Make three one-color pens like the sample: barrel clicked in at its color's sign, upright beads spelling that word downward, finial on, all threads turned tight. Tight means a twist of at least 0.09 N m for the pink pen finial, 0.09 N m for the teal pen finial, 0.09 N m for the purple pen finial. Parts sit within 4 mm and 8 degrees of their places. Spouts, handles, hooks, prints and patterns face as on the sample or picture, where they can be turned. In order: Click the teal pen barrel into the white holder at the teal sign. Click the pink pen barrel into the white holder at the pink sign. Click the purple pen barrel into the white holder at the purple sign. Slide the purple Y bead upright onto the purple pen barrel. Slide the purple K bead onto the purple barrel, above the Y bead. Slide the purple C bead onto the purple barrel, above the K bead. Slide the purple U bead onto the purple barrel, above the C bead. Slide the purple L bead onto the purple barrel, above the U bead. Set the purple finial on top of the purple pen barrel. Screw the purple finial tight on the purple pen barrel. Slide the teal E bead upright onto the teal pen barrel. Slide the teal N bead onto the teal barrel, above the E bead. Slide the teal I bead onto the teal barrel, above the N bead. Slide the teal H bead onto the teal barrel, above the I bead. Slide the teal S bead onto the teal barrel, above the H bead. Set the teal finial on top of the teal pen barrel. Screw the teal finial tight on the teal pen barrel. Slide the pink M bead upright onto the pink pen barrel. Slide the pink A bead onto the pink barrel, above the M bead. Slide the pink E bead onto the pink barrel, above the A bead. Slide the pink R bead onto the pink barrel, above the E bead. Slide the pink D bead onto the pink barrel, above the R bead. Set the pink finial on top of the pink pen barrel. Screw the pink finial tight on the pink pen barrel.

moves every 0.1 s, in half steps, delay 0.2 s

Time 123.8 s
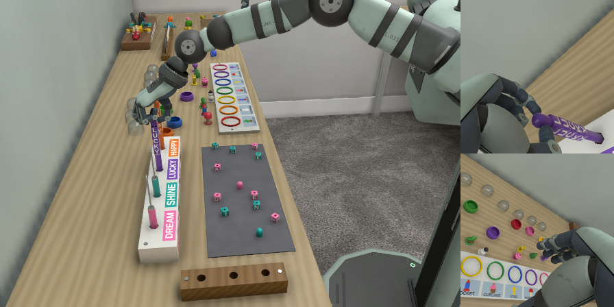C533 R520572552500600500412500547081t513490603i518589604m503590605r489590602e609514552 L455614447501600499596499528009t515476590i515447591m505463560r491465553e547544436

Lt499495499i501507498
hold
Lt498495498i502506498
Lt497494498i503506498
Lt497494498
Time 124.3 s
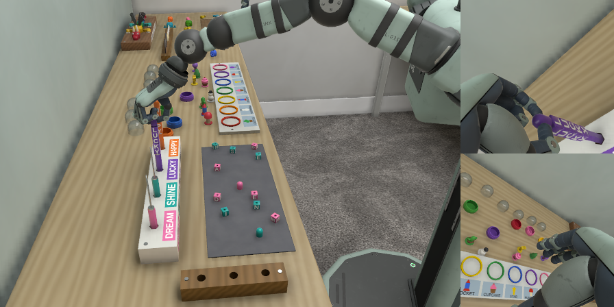C533 R520572552500600500412500547081t513490603i518589604m503590605r489590602e609514552 L455614447501600499596499528004t515473590i515451592m505463560r491465553e547544436

Lt497493498i502506497
Lt498493498i502507497
hold
Lt500493498
Lt497501500i502499500
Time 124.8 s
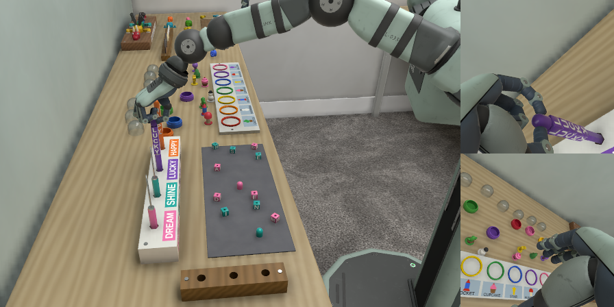C533 R520572552500600500412500547081t513490603i518589604m503590605r489590602e609514552 L455614447501600499596499528001t509472590i521452592m505463560r491465553e547544436

Lt496503500i502496500
Lt497503500i502496500
Lt502503500i499495500
Lt507503500i494496500
Lt510503500i491496500
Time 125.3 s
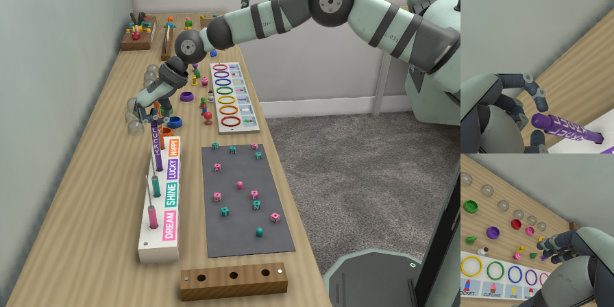C533 R520572552500600500412500547081t513490603i518589604m503590605r489590602e609514552 L455614447501600499596499528004t505473590i525450591m505463560r491465553e547544437

Lt508502500i492499500
Lt505499500i496503500
Lt502495499i499507499
Lt501493498i501509498
Lt499494499
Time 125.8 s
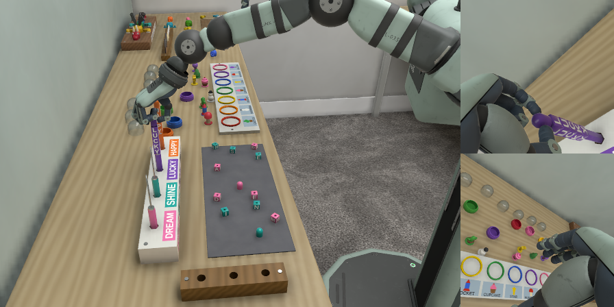C533 R520572552500600500412500547081t513490603i518589604m503590605r489590602e609514552 L455614447501600499596499528008t515475590i515448592m505463560r491465553e547544436

hold
Lt498495499i502505498
Li502506497
Lt497494498i503506497
Lt497494498
Lt497493498i502507498
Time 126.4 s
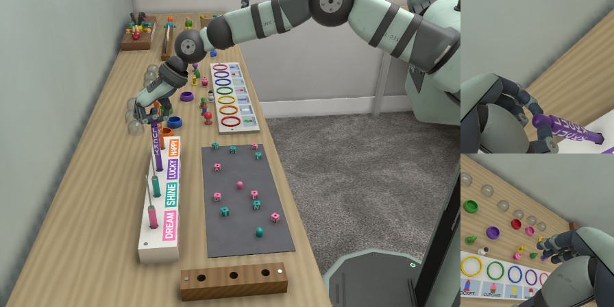C533 R520572552500600500412500547081t513490603i518589604m503590605r489590602e609514552 L455614447501600499596499528004t514473591i517451592m505463560r491465553e547544436

Lt498493498
hold
Lt497500499i502501499
Lt496502500i503498500
Lt496503500i503497500
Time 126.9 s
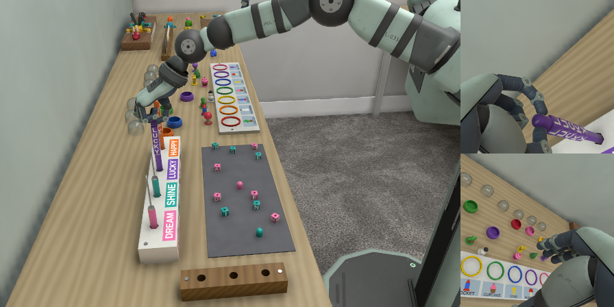C533 R520572552500600500412500547081t513490603i518589604m503590605r489590602e609514552 L455614447501600499596499528001t508471590i521453592m505463560r491465553e547544437

Lt500503500i501496500
Lt505503500i496495500
Lt510503500i492496500
Lt510502500i491497500
Lt507500499i495501499
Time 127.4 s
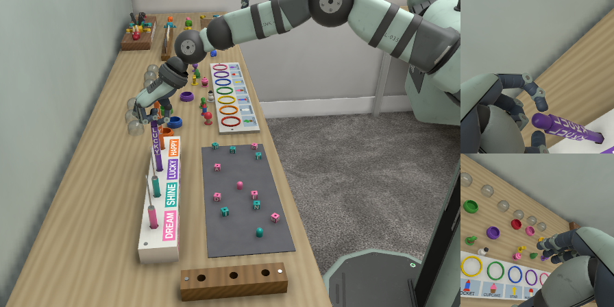C533 R520572552500600500412500547081t513490603i518589604m503590605r489590602e609514552 L455615447501600499596499528006t506474590i523449592m505463560r491465553e547544436

Lt503497499i498505498
Lt501494499i501509498
Lt499493499i501508498
hold
Lt498495499
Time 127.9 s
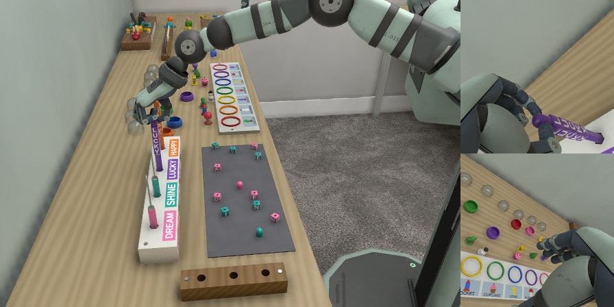C533 R520572552500600500412500547081t513490603i518589604m503590605r489590602e609514552 L455614447501600499596499528005t516474590i515450591m505463560r491465553e547544436

Lt498495498i502506497
Lt497495498
Lt497494498i503506497
Lt497493498i502507497
hold
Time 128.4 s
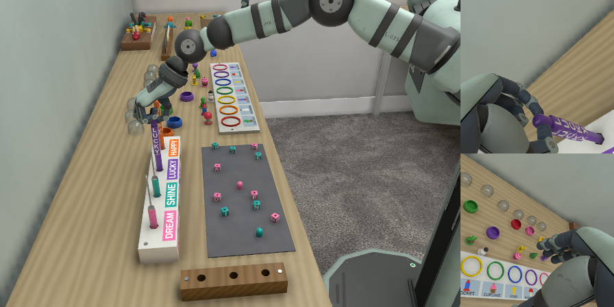C533 R520572552500600500412500547081t513490603i518589604m503590605r489590602e609514552 L455614447501600499596499528004t513473590i517451592m505463560r491465553e547544436

Lt498493498i500507498
Lt497499500i502502500
Lt496501500i503499500
Lt496503500i503497500
Lt499503500i502496500
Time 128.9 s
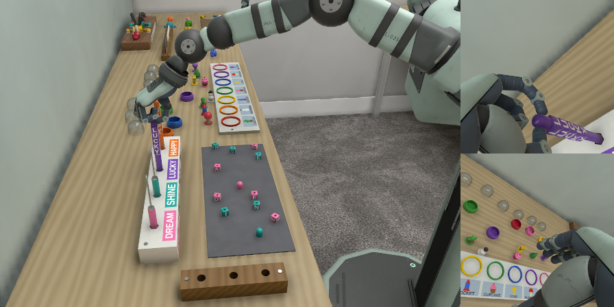C533 R520572552500600500412500547081t513490603i518589604m503590605r489590602e609514552 L455614447501600499596499528001t508471590i522453592m505463560r491465553e547544437

Lt503503500i498496500
Lt508503500i493496500
Lt510503500i490497500
Lt508501500i493499500
Lt505498499i497503499
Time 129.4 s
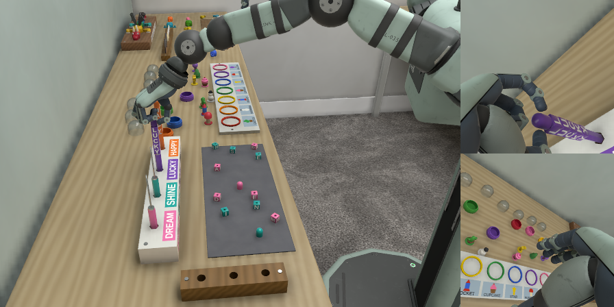C533 R520572552500600500412500547081t513490603i518589604m503590605r489590602e609514552 L455614447501600499596499528007t508475590i522448592m505463560r491465553e547544436

Lt501494498i500507498
Lt500493498i501509498
Lt499494499
Lt498495499
Li502506497
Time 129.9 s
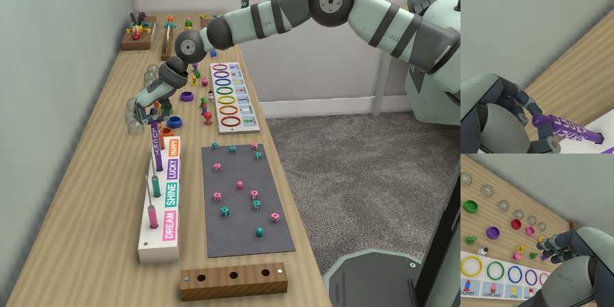C533 R520572552500600500412500547081t513490603i518589604m503590605r489590602e609514552 L455614447501600499596499528004t516473589i515450591m505463560r491465553e547544436

Lt497495498
Lt497494498i503506497
Li502507497
Lt498493498i502507497
Li501507497
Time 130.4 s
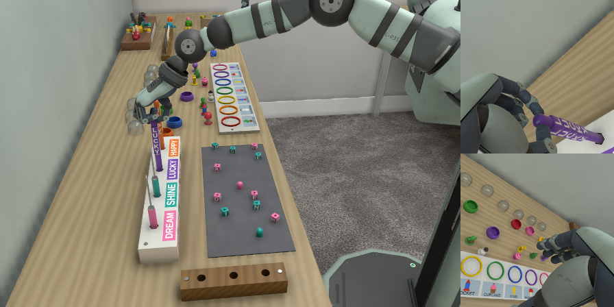C533 R520572552500600500412500547081t513490603i518589604m503590605r489590602e609514552 L455614447501600499596499528003t512473590i517450592m505463560r491465553e547544436

Li500507497
Lt497500500i502501499
Lt496503501i503497500
hold
Lt501504501i500496500
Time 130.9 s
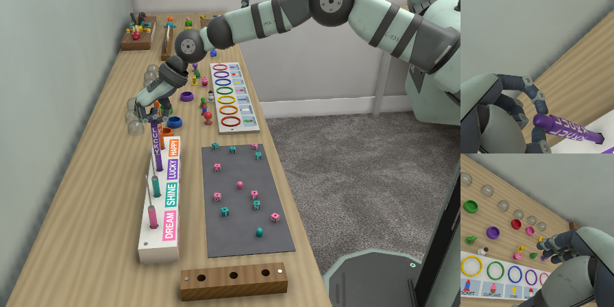C533 R520572552500600500412500547081t513490603i518589604m503590605r489590602e609514552 L455614447501600499596499528000t507471589i522453592m505463560r491465553e547544436

Lt506503500i495496500
Lt510503500i491496500
Lt509502500i492498500
Lt506499499i495502499
Lt503496499i499506499
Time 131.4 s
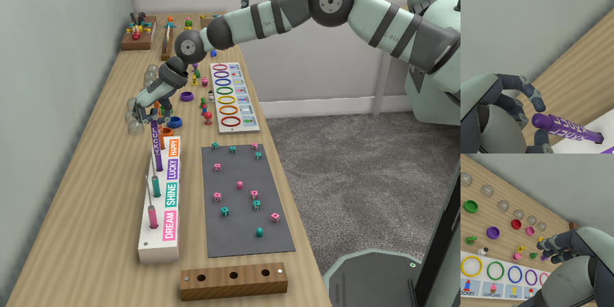C533 R520572552500600500412500547081t513490603i518589604m503590605r489590602e609514552 L455614447501600499596499528008t510475590i520447592m505463560r491465553e547544436

Lt501493498i501508498
Lt499494499i501507498
Lt498495499i501506498
hold
Lt497495498i502506497
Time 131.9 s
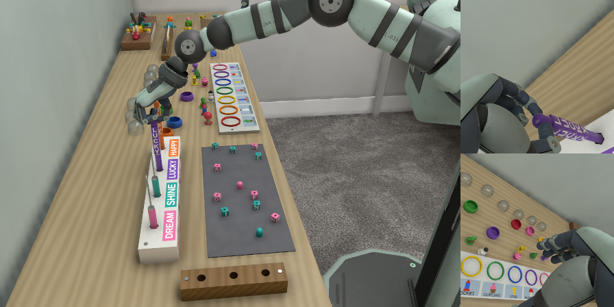C533 R520572552500600500412500547081t513490603i518589604m503590605r489590602e609514552 L455614447501600499596499528004t516474590i516450591m505463560r491465553e547544436

Lt497494498
Lt497494498i503507497
Lt497493498
Li502507497
Lt499493498
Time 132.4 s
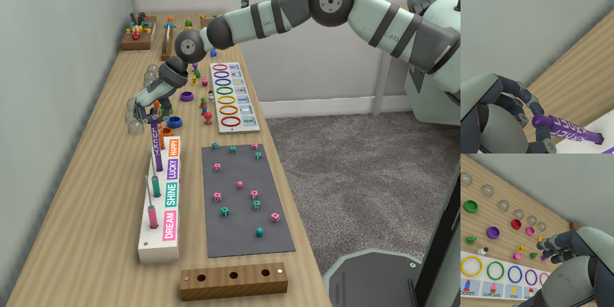C533 R520572552500600500412500547081t513490603i518589604m503590605r489590602e609514552 L455614447501600499596499528003t512473590i518451592m505463560r491465553e547544436

Lt498499500i502501500
Lt497502500i503498500
Lt497503500i503497500
Lt499503500i501496500
Lt504503500i497496500
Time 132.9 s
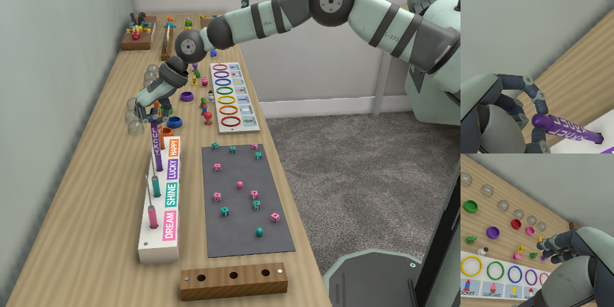C533 R520572552500600500412500547081t513490603i518589604m503590605r489590602e609514552 L455614447501600499596499528001t507471590i523453592m505463560r491465553e547544437

Lt508503500i492496500
Lt510503500i491497500
Lt507501500i493500500
Lt504498499i498504499
Lt501494498i500508498
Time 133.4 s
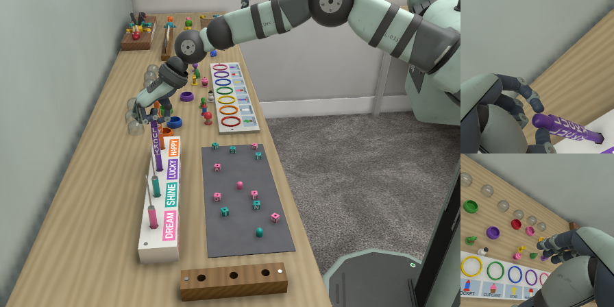C533 R520572552500600500412500547081t513490603i518589604m503590605r489590602e609514552 L455614447501600499596499528008t512476590i518447592m505463560r491465553e547544436

Lt500493498i501508498
Lt499494499
Lt498495499
Li502506498
Lt497494498
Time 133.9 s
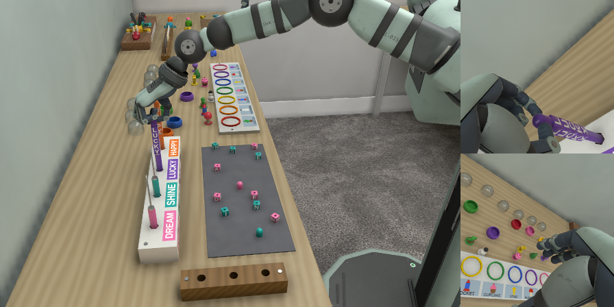C533 R520572552500600500412500547081t513490603i518589604m503590605r489590602e609514552 L455614447501600499596499528004t515474590i515451591m505463560r491465553e547544436

Lt497494498i503506497
Lt497493498i503506497
Lt498493498i503507497
Lt499493498
hold
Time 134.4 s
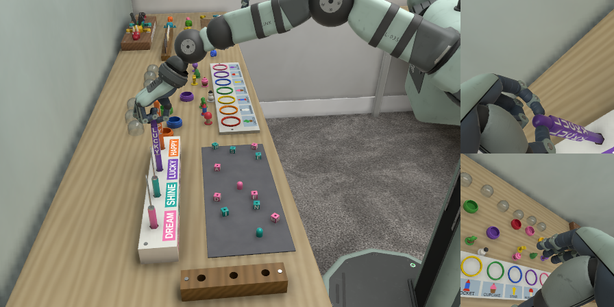C533 R520572552500600500412500547081t513490603i518589604m503590605r489590602e609514552 L455614447501600499596499528003t511472590i519451592m505463560r491465553e547544436

Lt497501500i501499500
Lt496503500i502496500
Lt497503500
Lt502504500i499495500
Lt507503500i494496500
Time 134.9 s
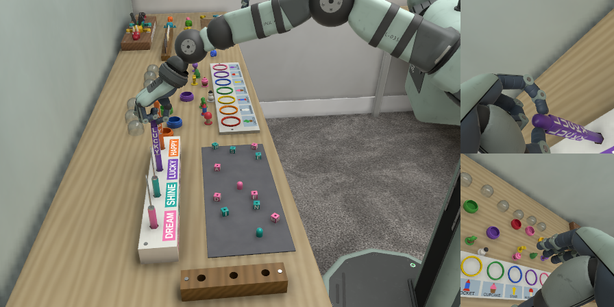C533 R520572552500600500412500547081t513490603i518589604m503590605r489590602e609514552 L455614447501600499596499528001t506472590i523452591m505463560r491465553e547544437

Lt510503500i491497500
Lt508501500
Lt505499500i496503500
Lt502495499i499506499
Lt501493498i501509498
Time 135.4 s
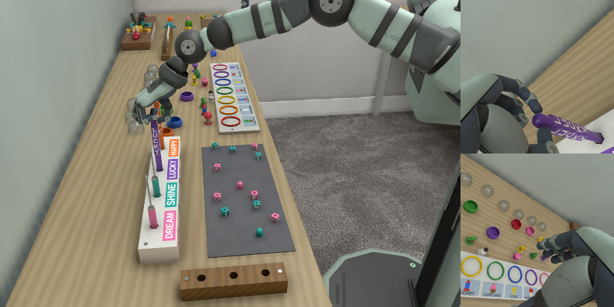C533 R520572552500600500412500547081t513490603i518589604m503590605r489590602e609514552 L455614447501600499596499528009t514476590i516446591m505463560r491465553e547544436

Lt499494499
hold
Lt498495499
Lt498495498i502506498
Lt497494498
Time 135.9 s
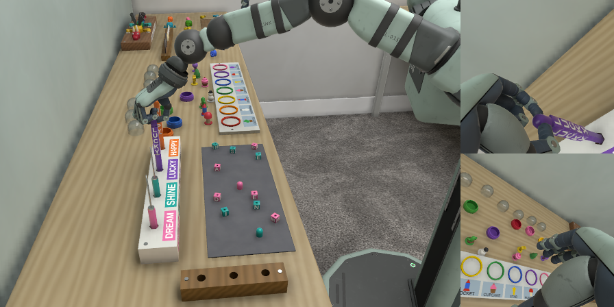C533 R520572552500600500412500547081t513490603i518589604m503590605r489590602e609514552 L455614447501600499596499528004t515473590i516451592m505463560r491465553e547544436

Lt497494498i503506498
Lt497493498i502507497
Lt498493498
Lt499493498
Lt498500500i502501500
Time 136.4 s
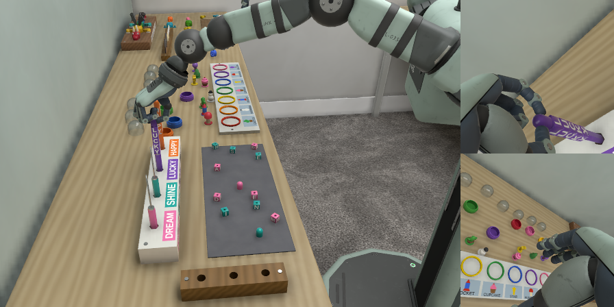C533 R520572552500600500412500547081t513490603i518589604m503590605r489590602e609514552 L455614447501600499596499528002t510472590i520452592m505463560r491465553e547544437

Lt496502500i503498500
Lt496503500i503497500
Lt500503500i501496500
Lt505503500i496495500
Lt510503500i492496500
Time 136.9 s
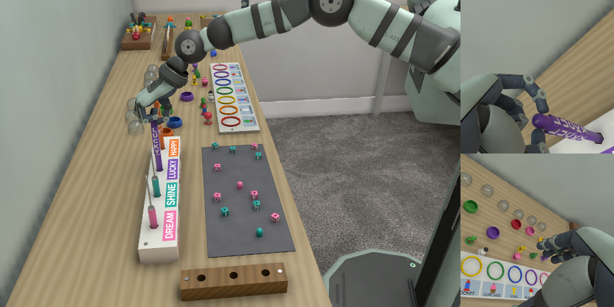C533 R520572552500600500412500547081t513490603i518589604m503590605r489590602e609514552 L455614447501600499596499528003t505472590i524451592m505463560r491465553e547544437

Lt510503500i491497500
Lt506500499i494501499
Lt503497499i498505499
Lt500493499i500508498
Lt499493499i501508498
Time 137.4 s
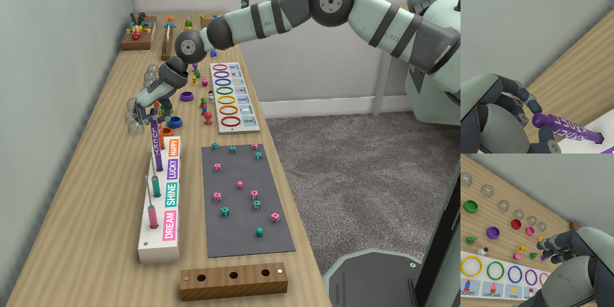C533 R520572552500600500412500547081t513490603i518589604m503590605r489590602e609514552 L455614447501600499596499528009t515476590i516446592m505463560r491465553e547544436

hold
Lt499495499
Lt498495498i502506497
Lt497495498i503506497
Lt497494498
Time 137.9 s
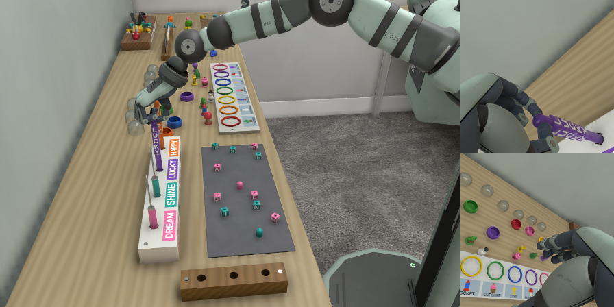C533 R520572552500600500412500547081t513490603i518589604m503590605r489590602e609514552 L455614447501600499596499528003t515473590i515450592m505463560r491465553e547544436

Lt497494498i503507497
Lt498493498
Li501507498
Lt500494499
Lt499498499i500503499
